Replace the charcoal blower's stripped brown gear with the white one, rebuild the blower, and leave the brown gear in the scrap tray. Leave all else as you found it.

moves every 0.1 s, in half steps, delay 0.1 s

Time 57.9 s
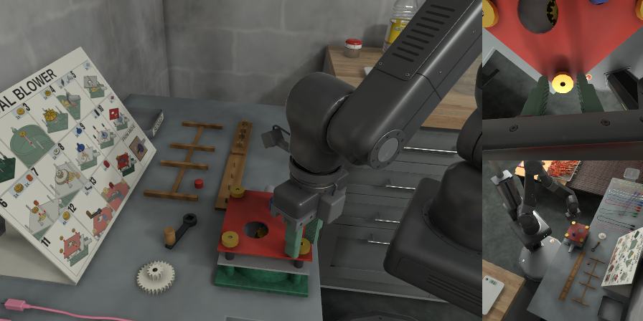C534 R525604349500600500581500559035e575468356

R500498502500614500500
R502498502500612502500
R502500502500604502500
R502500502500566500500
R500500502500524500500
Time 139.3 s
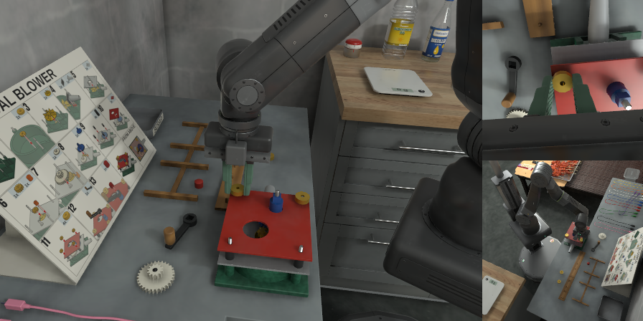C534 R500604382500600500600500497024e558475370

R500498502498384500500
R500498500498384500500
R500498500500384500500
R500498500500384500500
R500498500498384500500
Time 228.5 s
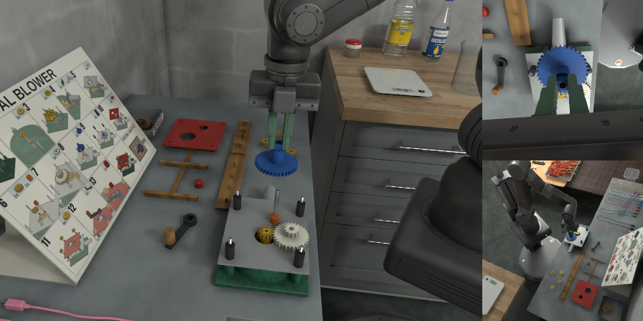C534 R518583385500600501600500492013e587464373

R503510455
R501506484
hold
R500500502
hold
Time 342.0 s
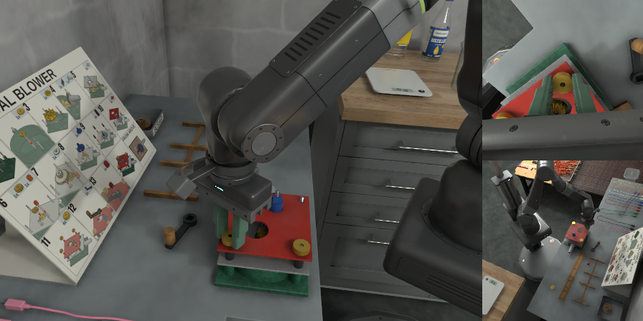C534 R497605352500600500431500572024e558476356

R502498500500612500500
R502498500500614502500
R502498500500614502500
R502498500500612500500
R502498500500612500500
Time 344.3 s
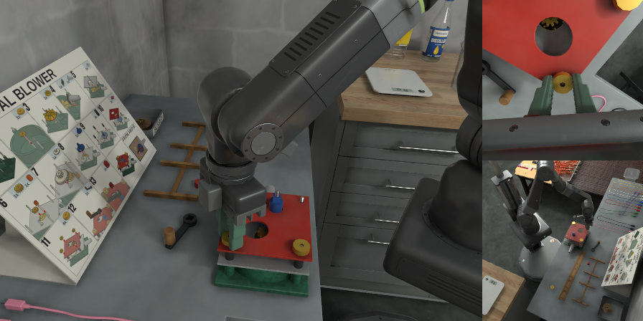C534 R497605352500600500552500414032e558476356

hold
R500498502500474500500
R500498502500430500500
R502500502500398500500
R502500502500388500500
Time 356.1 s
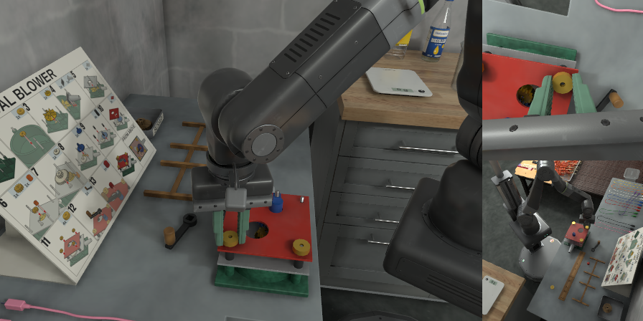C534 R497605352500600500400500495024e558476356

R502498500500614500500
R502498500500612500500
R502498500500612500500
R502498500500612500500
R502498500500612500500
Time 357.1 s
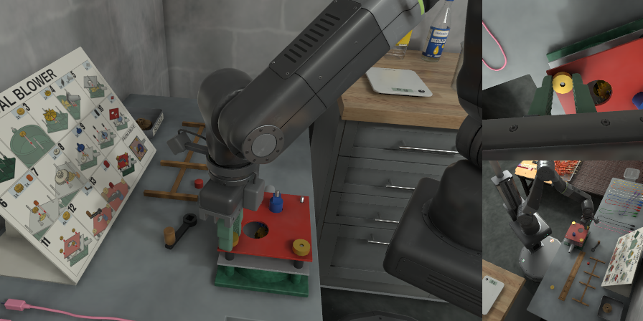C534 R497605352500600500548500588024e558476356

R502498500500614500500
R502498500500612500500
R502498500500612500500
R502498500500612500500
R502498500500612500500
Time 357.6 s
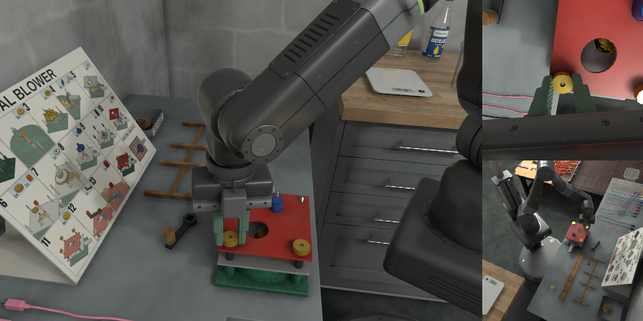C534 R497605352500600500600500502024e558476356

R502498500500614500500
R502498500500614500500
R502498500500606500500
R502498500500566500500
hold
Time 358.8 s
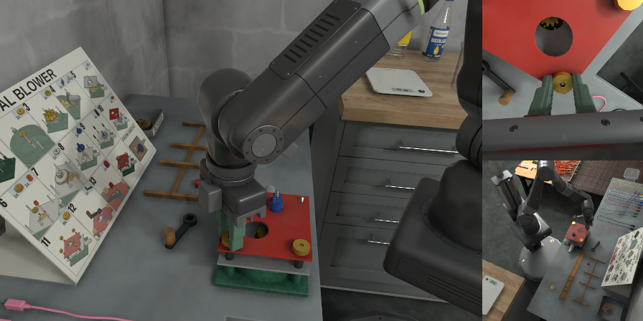C534 R497605352500600500552500415024e558476356

hold
R502498502500492500500
R502498502500454500500
R502500502500410500500
R502500502500390500500
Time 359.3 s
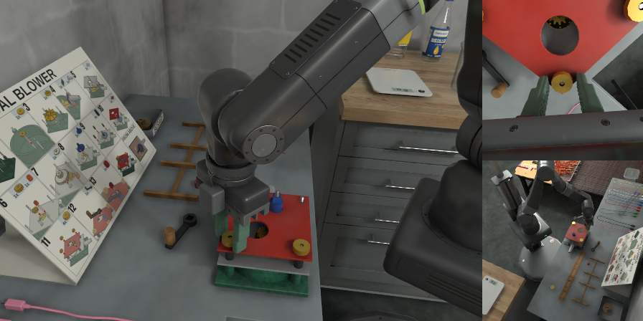C534 R497605352500600500571500429035e558476356

R500498502500388500500
R500498502500388500500
R502498502500388500500
R502500502500388500500
R502498500500386500500
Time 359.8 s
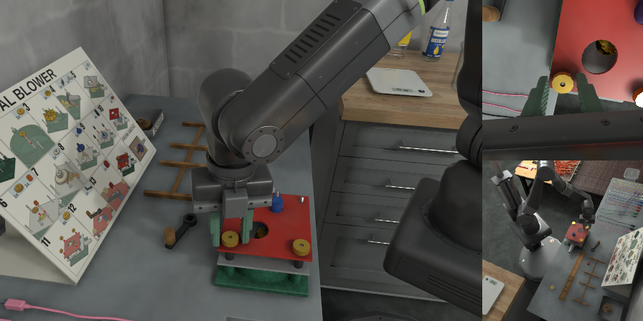C534 R497605352500600500596500527035e558476356

R502498500500386500500
R502498502500388500500
R502500502500388498500
R502500502500388498500
R500500500500388500500
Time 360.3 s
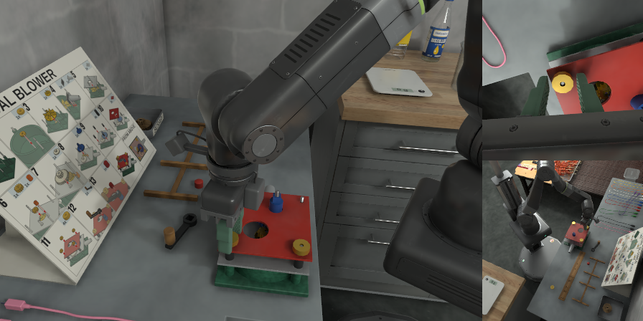C534 R497605352500600500524500597035e558476356

R502498500500388500500
R502498502500386500500
R502498502500386500500
R502498502500388500500
R502498500500388500500
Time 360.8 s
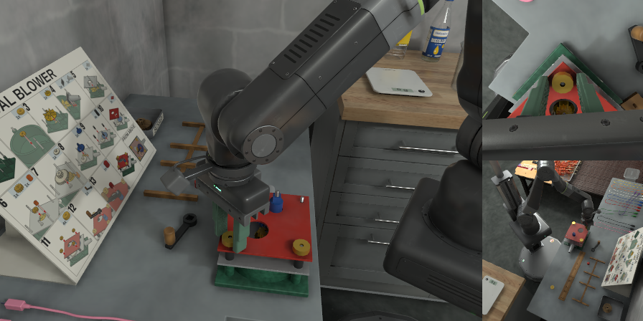C534 R497605352500600500427500568035e558476356

R502500502500388500500
R500500502500388500500
R500498502500388500500
R502498500500386500500
R502498500500386500500
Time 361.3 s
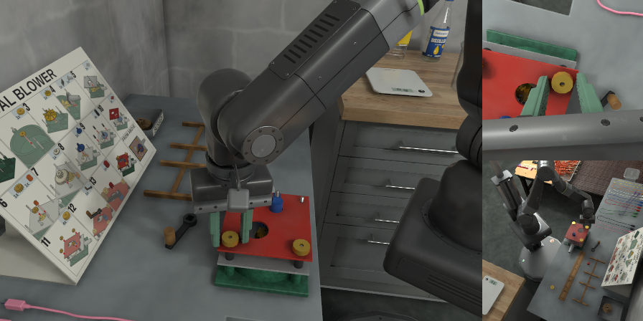C534 R497605352500600500404500471035e558476356

R502498502500388500500
R502498502500388500500
R502500502498394500500
R502500500498434500500
R502498502500478500500
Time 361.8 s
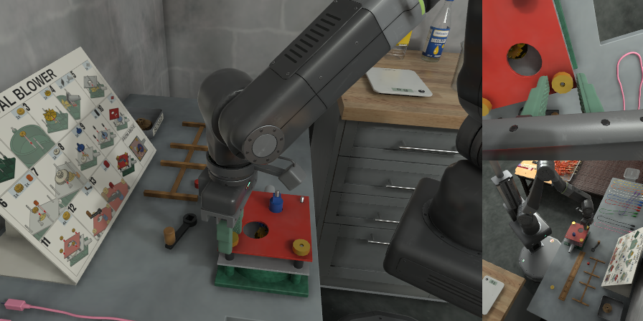C534 R497605352500600500473500404035e558476356

hold
R500498500500500500500
R500500500
R502500502500500500465
hold
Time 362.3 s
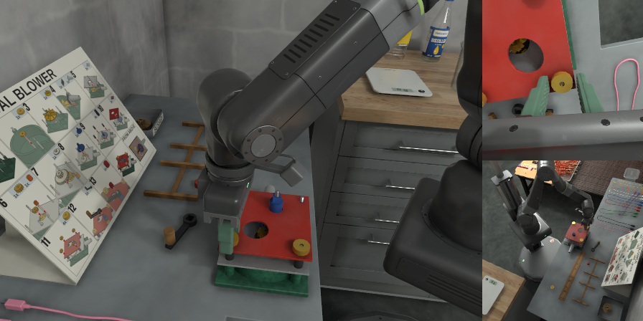C534 R497605352500600500477500403035e558476356

hold
hold
hold
hold
R502498500500508500500
R502498500500546500500
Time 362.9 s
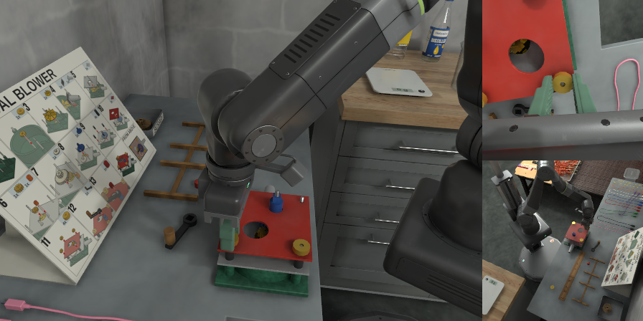C534 R497605352500600500477500403024e558476356

R500498500500588500500
R500498500500608500500
R500498500500612502500
R500498500500614502500
R500498500500612500500
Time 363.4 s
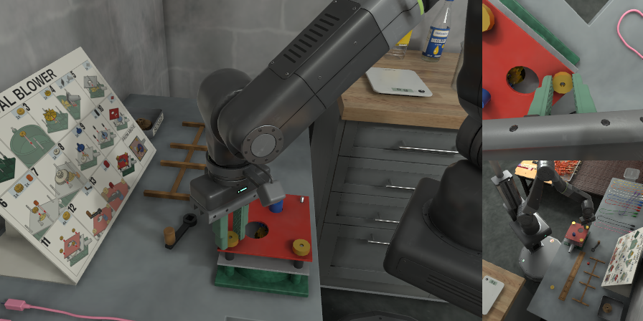C534 R497605352500600500416500445024e558476356

R502498500500612500500
R502498500500612500500
R502498500500612500500
R502498502500612500500
R502498502500614500500
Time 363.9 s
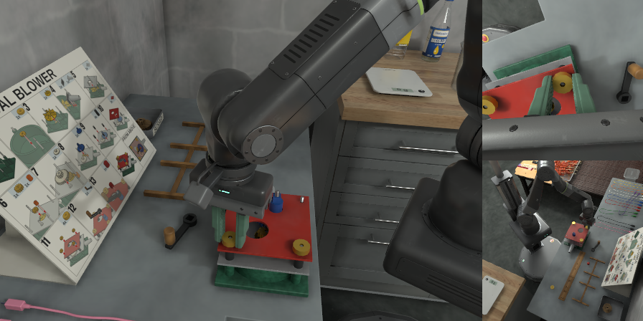C534 R497605352500600500411500546024e558476356

R502498500500614502500
R502498500500612502500
R502498500500612500500
R502498500500612500500
R502498500500612500500
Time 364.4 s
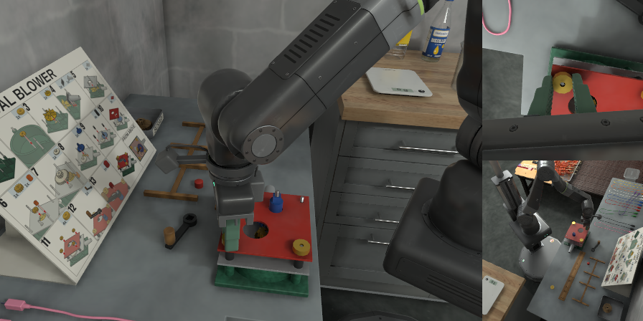C534 R497605352500600500496500600024e558476356

R502498500500612500500
R502498500500612500500
R502498500500614500500
R502498500500614500500
R502498500500612500500
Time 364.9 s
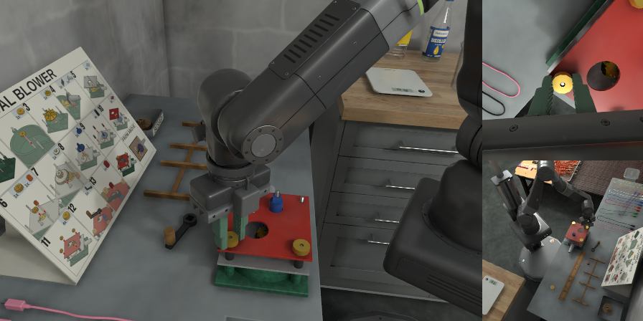C534 R497605352500600500585500553024e558476356

R502498500500604500500
R502498500500568500500
hold
hold
hold
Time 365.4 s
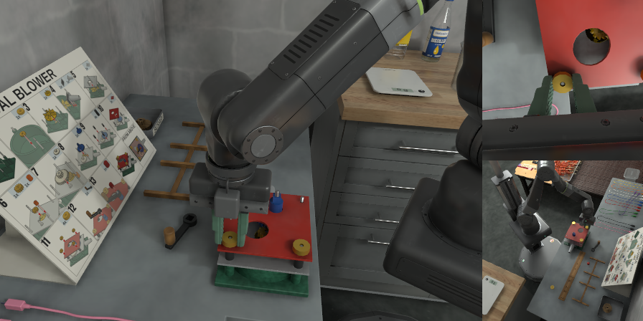C534 R497605352500600500599500486024e558476356

R502498502500504500511
hold
hold
hold
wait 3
R500500500
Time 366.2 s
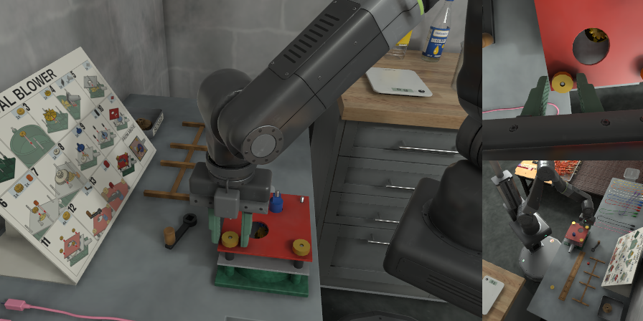C534 R497605352500600500599500484035e558476356

R500486502500498500500
R503462506500496500500
R511454531500488502500
R520468572500478502500
R526486603500470500500
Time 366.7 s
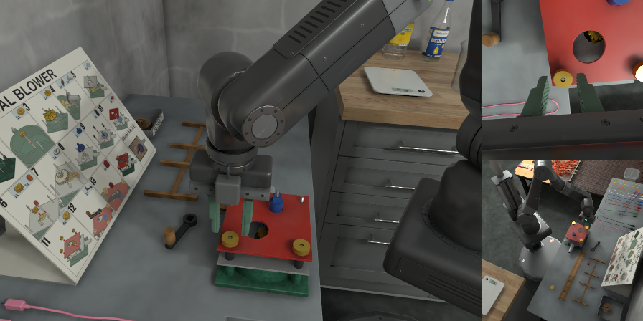C534 R498599355500600500599500488035e562474358

R527496613500466498500
R529498615500462500500
R529500615500458500500
R530500617502454500500
R528500617502452500500
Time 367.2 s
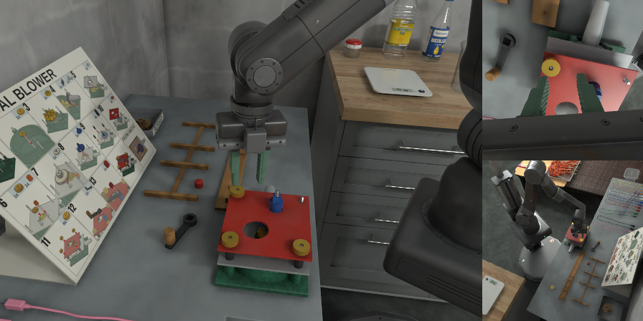C534 R505598384500600499598501521035e567470372

R529500615502452500500
R529500615502450500500
R530500617502448500500
R530500617502446500500
R528498615502446500500
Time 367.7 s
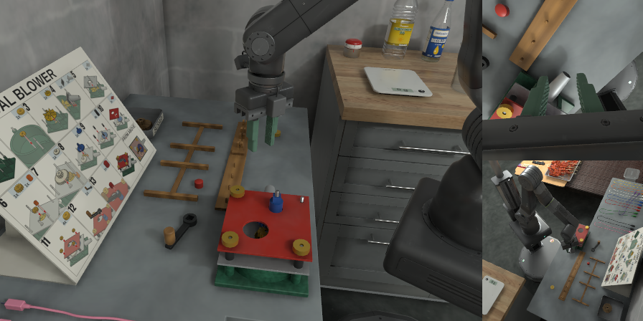C534 R513598415500600500578501563035e568470385

R528498615502448500500
R530500617500448500500
R530500617500448500500
R528500617502450500500
R528500615502454500500
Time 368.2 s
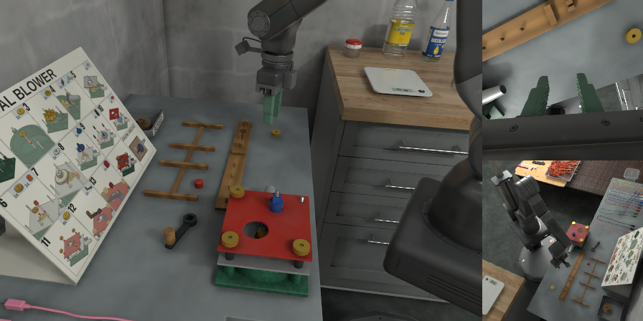C534 R521597446499600499539501592035e567473400

R527510611502456500500
R526526607502458500500
R520554584502462500500
R512584549502466500500
R505590517502472500500
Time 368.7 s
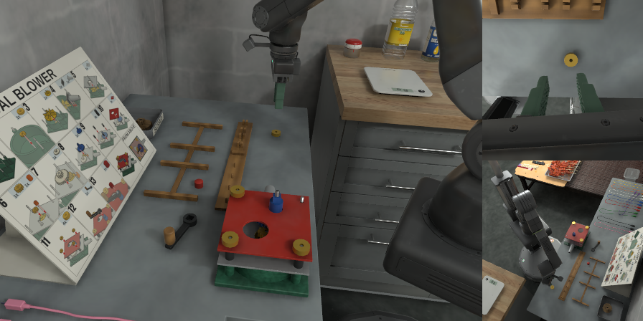C534 R528604474500600499500501600035e564482418

R502576502502480500500
R502548498502488502500
R502520498
hold
hold
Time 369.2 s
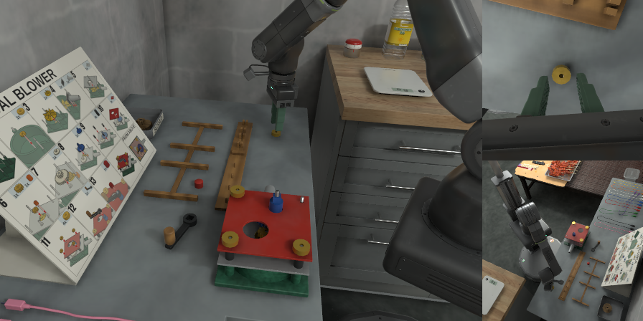C534 R529620477500600500483500599035e558490426

hold
hold
R500498498
R499498496
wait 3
R502514498500498500500
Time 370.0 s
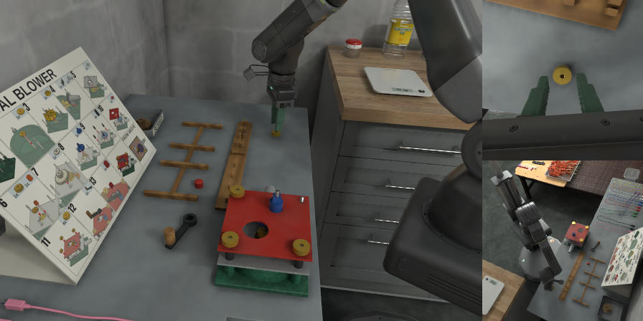C534 R528620477500600500483500599035e558490425

R502528498500496500500
R502528498
R502520498
R502510498
hold
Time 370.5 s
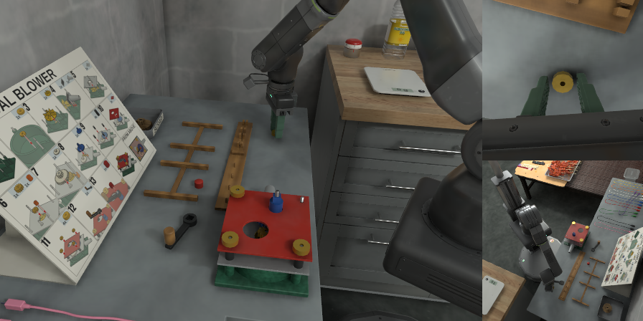C534 R529626477500600500482500598035e555493428

R500498498
hold
R500498498500500500465
hold
hold
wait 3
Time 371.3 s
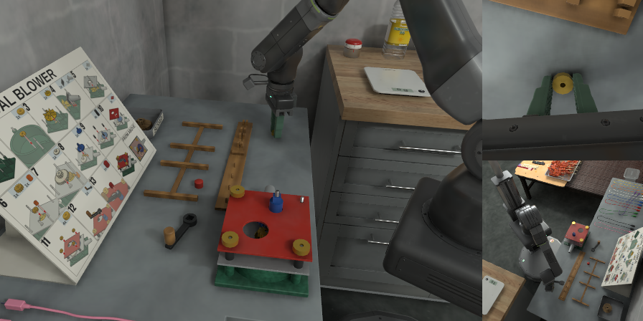C534 R528626476500600500482500598024e555493428

R502494500
R502470500500494500500
R502440498500486500500
R502410498500476500500
R501394496500466500500
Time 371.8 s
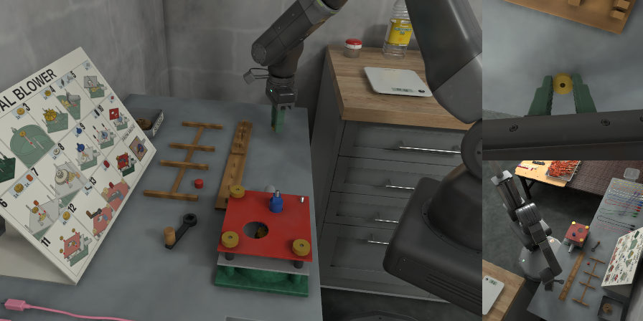C534 R529620477500600500477500597024e558490425

R501390482500458500500
R501400459500454500500
R502432427500450500500
R503466400500446498500
R503488386500444498500
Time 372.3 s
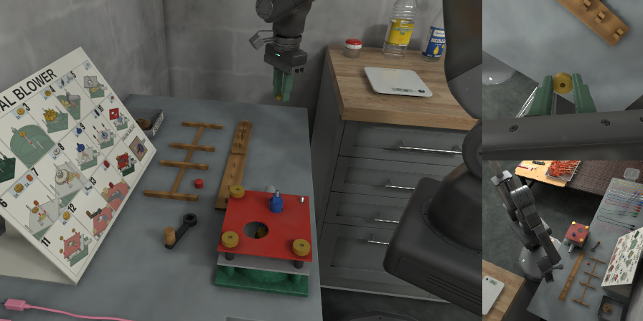C534 R529595468499600500441500581024e569476410

R505496384500442500500
R507498383498440500500
R507498383498440500500
R505500384498440500500
R505500384498440500500
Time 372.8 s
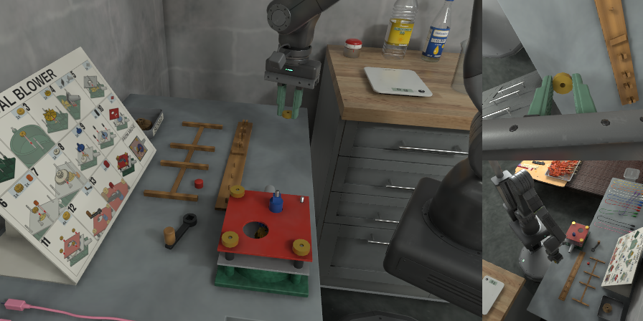C534 R529593437500600500407500538024e576468392

R505500384498442500500
R503498384498446500500
R503498384498450500500
R505500384498452500500
R505500386498456500500
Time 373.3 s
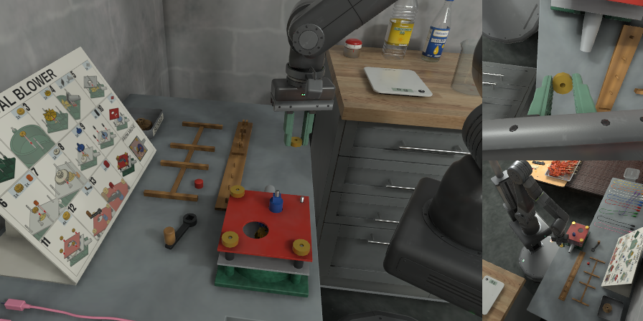C534 R530593405500600501401500486024e584465379

R502500392498462500500
R501500413498472500500
R502498437498482500500
R501498467498492500500
R500500490
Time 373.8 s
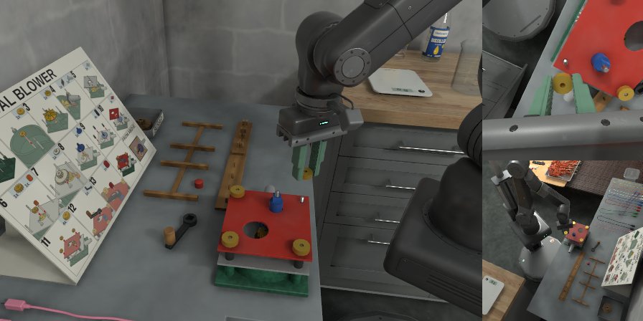C534 R530593380500600501410500455024e589463371

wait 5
R500500502
hold
hold
hold
R502518502
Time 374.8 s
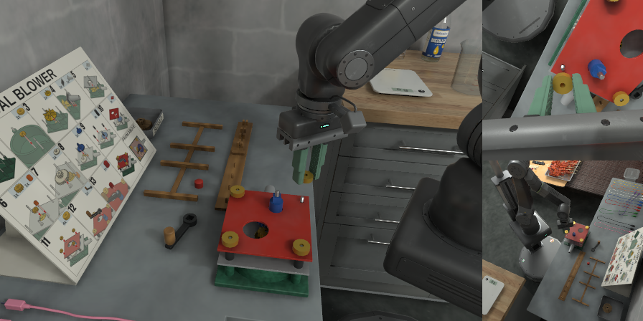C534 R530593379500600500411500455024e588463371

R502536500
R500544500
R500538500
R502530500
R502522500
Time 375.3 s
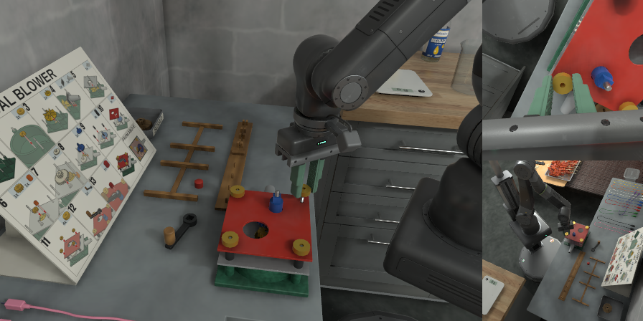C534 R530602378500600500411500455024e580466370

hold
hold
R500504500500548500500
R500504500500598500500
R500504500500616500500
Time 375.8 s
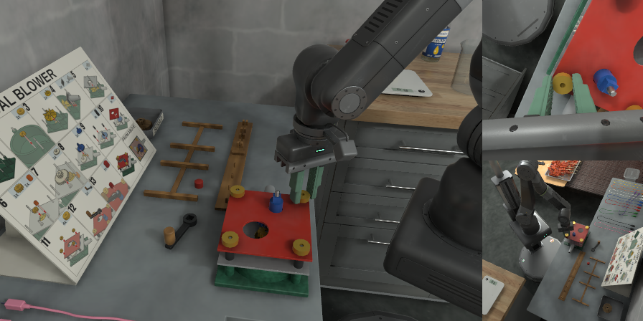C534 R530604378500600500406500467024e577467369

R500504500500618500500
R500504502500618500500
R500504502500618500500
R500504502500618500500
R500504502500618500500
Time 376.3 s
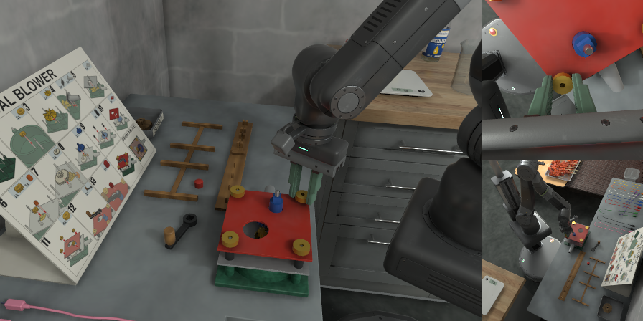C534 R530604378500600500427500568024e577467369

R500504502500618500500
R500504502500618500500
R500504502500618500500
R500504502500618500500
R500504502500618500500
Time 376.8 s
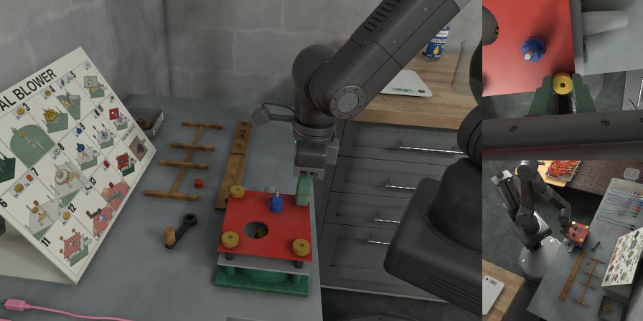C534 R530605379500600500527500596024e577467369

R502504502500618500500
R502504502500618500500
R502504502500618500500
R502504502500620500500
R502504502500620500500
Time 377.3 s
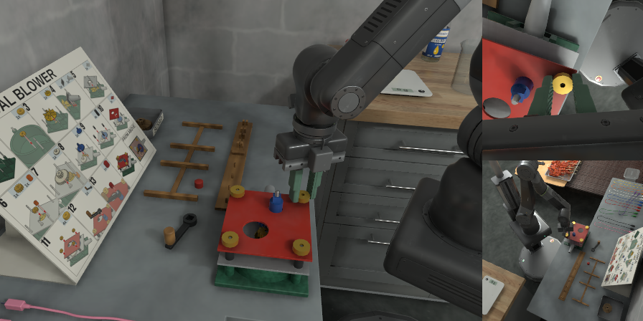C534 R530605379499600500598501520024e577467369

R502504502500618500500
R502504502500618500500
R502504500500618500500
R502504500500610500500
R502504500500570500500
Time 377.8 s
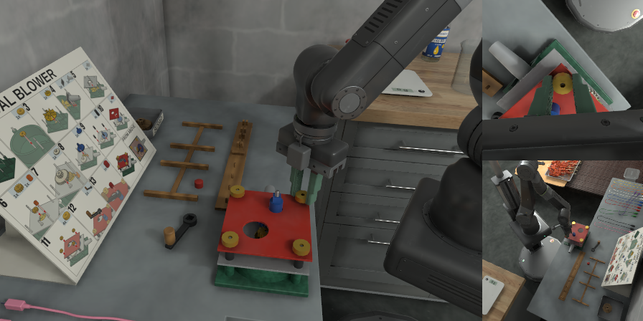C534 R530605379500600500562500422024e577467369

R502504502500526500500
hold
hold
R502504502500500500511
hold
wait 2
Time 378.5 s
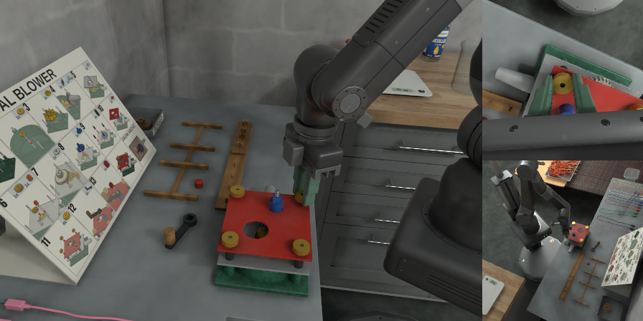C534 R530605379500600500536500407024e577467369

R500500500
R500498500
R500498500500476500500
R498498500500430500500
R498500500500398500500
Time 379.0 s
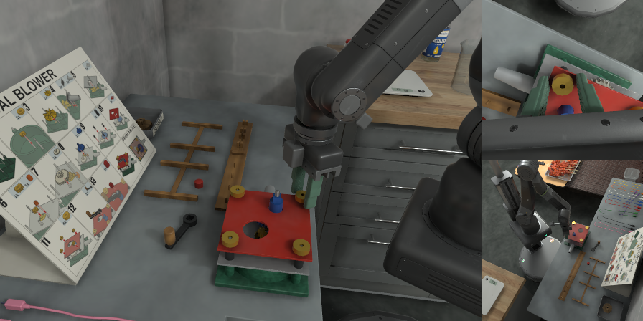C534 R530605379500600500542500409035e576467369

R500500500500388500500
R502498500500388500500
R502498500500388500500
R502500502500388500500
R500500502500386500500
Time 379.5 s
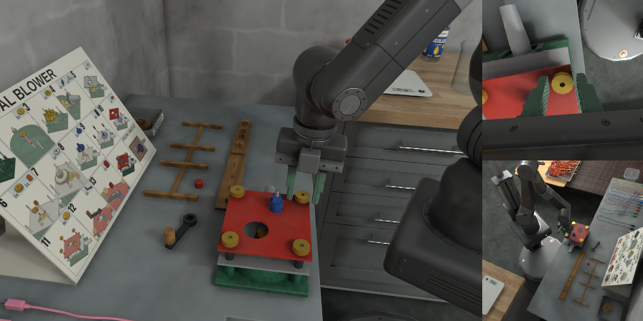C534 R530605379500600500599500487035e576467369

R500498502500386500500
R500498500500388498500
R502500500500388498500
R502500500500388500500
R502500502500388500500
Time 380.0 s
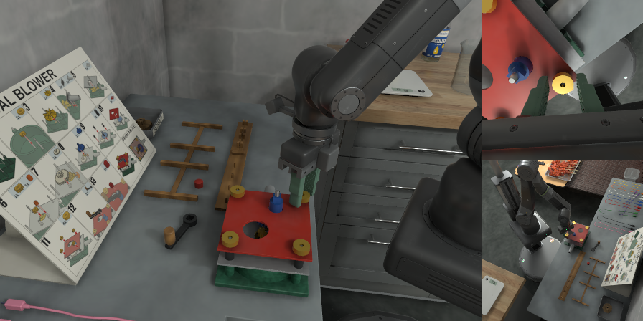C534 R530605379500600500560500580035e576467369

R500498502500388500500
R500498500500386500500
R502500500500386500500
R502500500500388500500
R500500502500388500500
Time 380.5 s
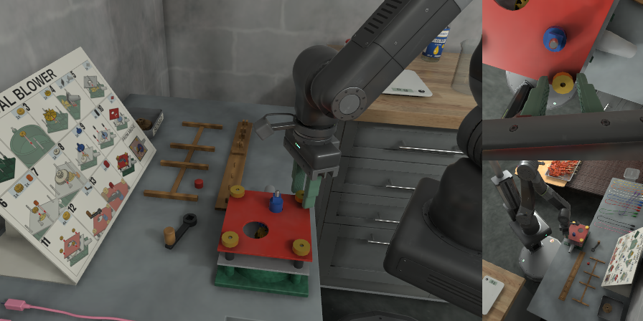C534 R530605379500600500459500591035e577467369

R500498502500388500500
R502498502500388500500
R502498500500386500500
R502500500500386500500
R500500500500388500500
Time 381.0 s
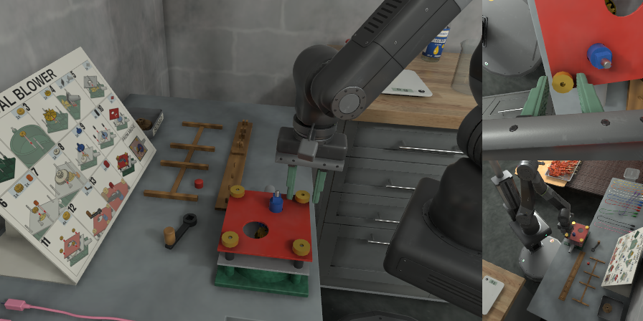C534 R530605379500600500400500510035e577467369

R500500502500388500500
R500498502500388500500
R502498500500388500500
R502500500500412500500
R502500502500456500500
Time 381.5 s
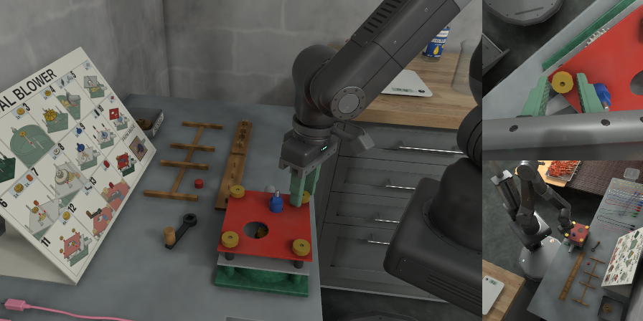C534 R530605379500600500443500418035e577467369

hold
hold
hold
R500500500500502500465
hold
hold
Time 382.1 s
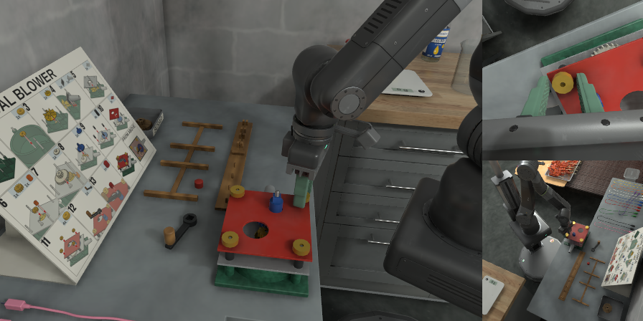C534 R530605379500600500459500409035e577467369

hold
hold
hold
hold
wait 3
R502498500500524500500
